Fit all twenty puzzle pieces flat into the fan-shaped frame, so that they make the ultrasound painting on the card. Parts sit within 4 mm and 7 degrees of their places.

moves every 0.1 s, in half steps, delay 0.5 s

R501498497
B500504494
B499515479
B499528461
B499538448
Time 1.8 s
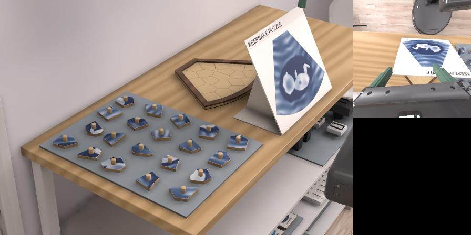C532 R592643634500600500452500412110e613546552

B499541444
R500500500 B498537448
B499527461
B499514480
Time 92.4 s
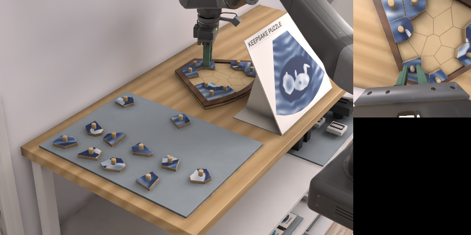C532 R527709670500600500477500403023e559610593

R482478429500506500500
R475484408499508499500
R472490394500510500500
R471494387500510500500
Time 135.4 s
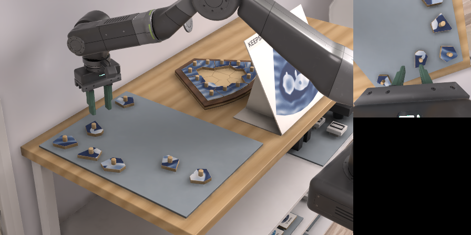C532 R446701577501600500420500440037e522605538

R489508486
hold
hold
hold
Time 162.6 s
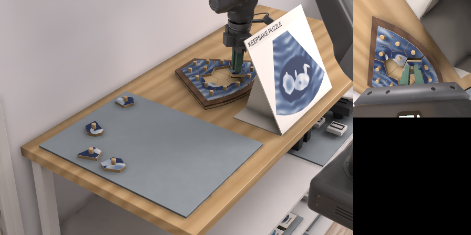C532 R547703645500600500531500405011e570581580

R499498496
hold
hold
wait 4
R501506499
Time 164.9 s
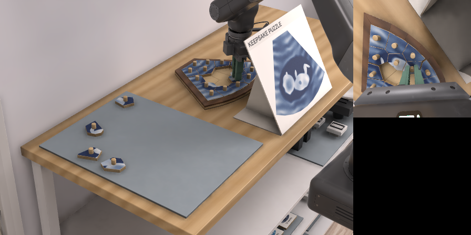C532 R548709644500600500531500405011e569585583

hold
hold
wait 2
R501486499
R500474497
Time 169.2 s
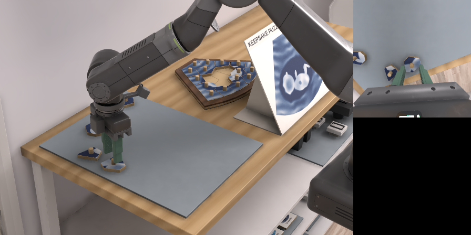C532 R464705537500600500558500418037e530585516

R503516500
R503520500
R501518501500498500464
R503512500
R503504500
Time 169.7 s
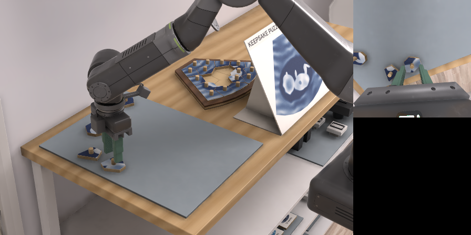C532 R464705537500600500558500418037e530585516

hold
hold
hold
hold
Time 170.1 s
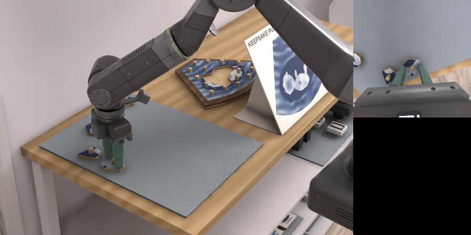C532 R464709537501600500558500419037e528587516

hold
R501486501
R503472503499502501500
R509462511500506503500
R516460524500512500500
R524462549500524500500
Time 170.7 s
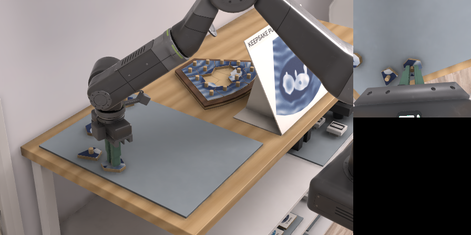C532 R464710537501600500559500419011e528587516

R537470573500536500500
R552480596500548500500
R562488611500554500500
R566494618501558499500
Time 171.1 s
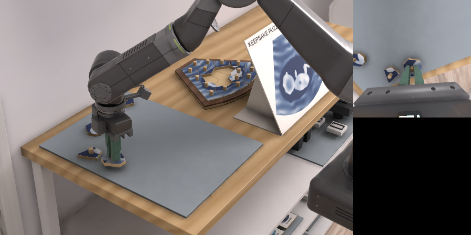C532 R465704538500600500556500417011e532583518

R567496617501560499500
R570498614500558500500
R573498614500558500500
R574498613501558499500
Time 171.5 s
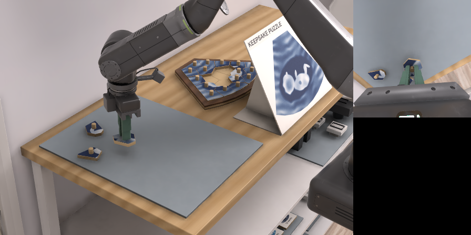C532 R473699556500600500529500404011e537578528

R577498610501558499500
R581498605500558500500
R584498605501558501500
R587500603503558500500
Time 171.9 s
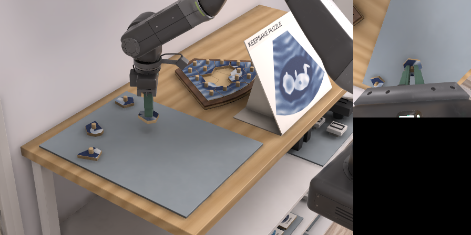C532 R486698578500600500492500400011e542577539

R588500601501558499500
R590500597501558499500
R588502595500558500500
R580508584500552500500
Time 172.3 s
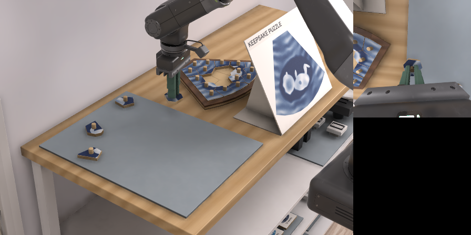C532 R502698601500600499450499413011e549576553

R568514570500542500500
R548514548501530499500
R531512528501520499500
R514508511
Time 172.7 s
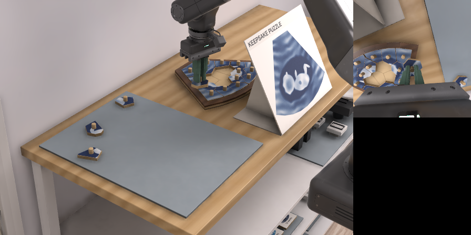C532 R521699623500600500418500443011e558577566

hold
hold
hold
hold
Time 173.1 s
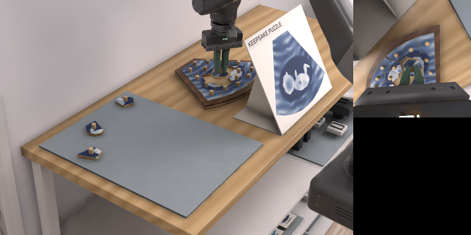C532 R535701639500600499404500472011e564581576

hold
R499498496
hold
hold
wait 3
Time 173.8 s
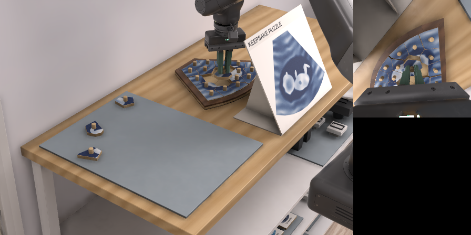C532 R537702641500600500403500476011e565582577

hold
R501506499
R501514499500502500500
R501520499
R501518499
R500516497
R500512497
R501508496
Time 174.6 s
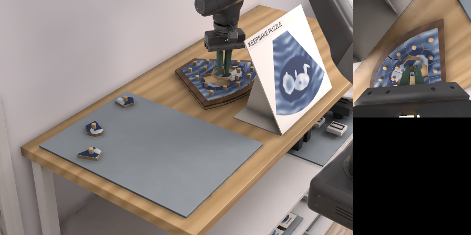C532 R537703640500600500403500475011e565582577

R503506494
R503504494
R501502496
R501500499
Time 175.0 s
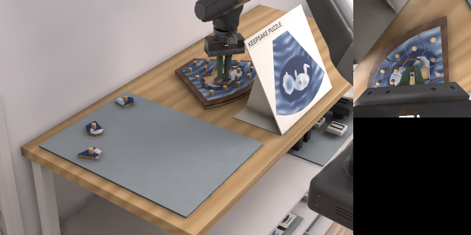C532 R537707640500600500403500476011e564585579

R501500499
hold
hold
R501498499500500500513
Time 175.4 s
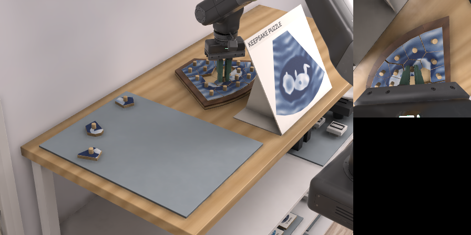C532 R537709640500600500403500476011e563585579

hold
hold
hold
hold
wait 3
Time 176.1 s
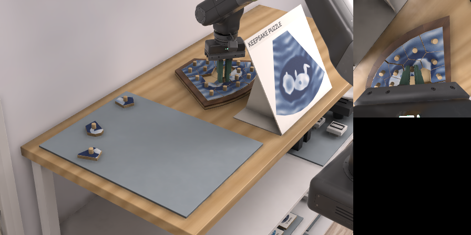C532 R537709640500600500403500476024e563585579

R500488497
R499476496
R490468493501498501500
R477470489500494500513
R455476481500490500500
R429480472500486500500
R408486463500482500500
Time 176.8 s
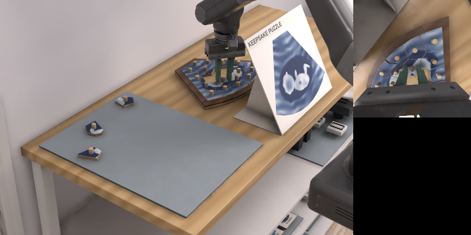C532 R537707640500600500403500476024e564584578

R394492457500478500500
R388496454500476500500
R388498454500476500500
R388498454500478500500
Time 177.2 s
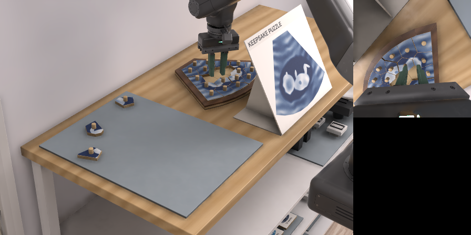C532 R530702637500600500404500471024e562582575

R388498454501478501500
R388500454500476503500
R389504456499476501500
R401510461500480500500
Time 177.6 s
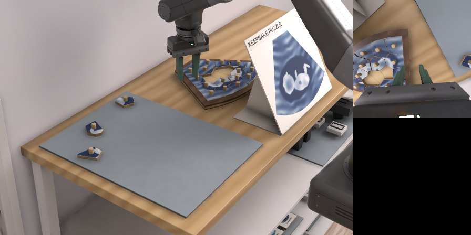C532 R507701628501600500410501456037e552586569

R418512467501484501500
R445514476500488503500
R466514486499492501500
R484508493
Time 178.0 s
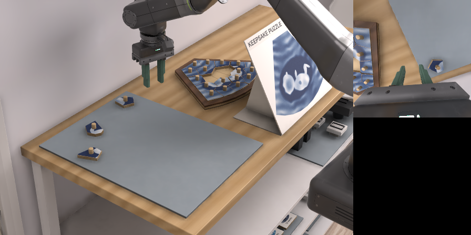C532 R483701618500600500419500441037e540593562

hold
R501498499
hold
hold
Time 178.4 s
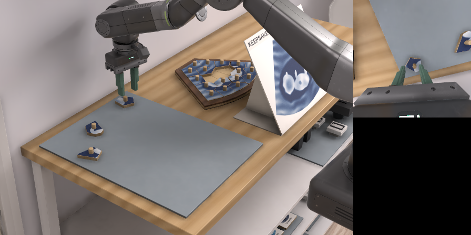C532 R466704612500600500427500432037e530605558

hold
R503498500
R504498501
hold
hold
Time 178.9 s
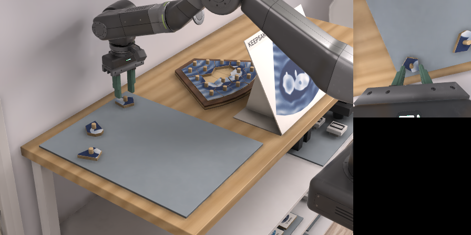C532 R465705612500600500427500432037e529606558

hold
R503508500
R503516500
R503520500
R500518500500500500464
R500512500
hold
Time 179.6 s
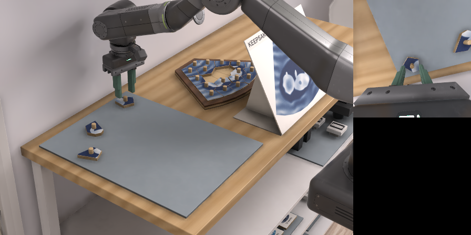C532 R465705612500600500427500432037e529606558

R503498500
hold
hold
hold
